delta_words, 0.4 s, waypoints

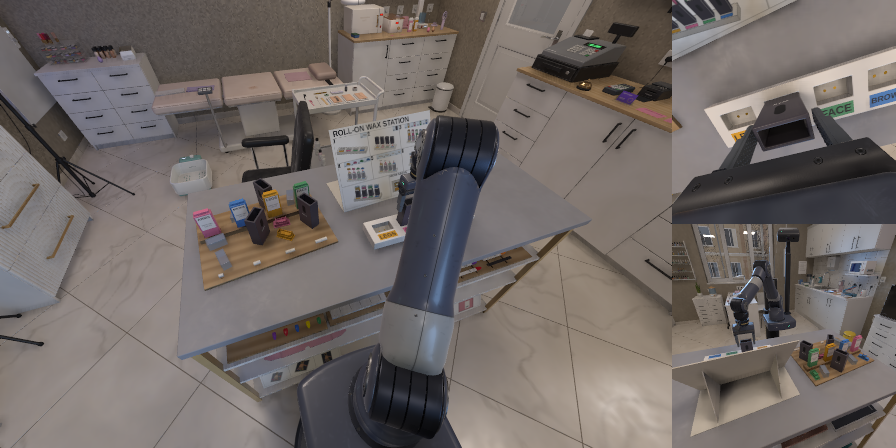R 252 583 618, 0 100 0, 95 0 32, 79. Base. Head -18 48. Camera 1575, 0 74 67, 100 0 0

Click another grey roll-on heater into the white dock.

R left 3 up 34 away 1 tipaway 0 open 1
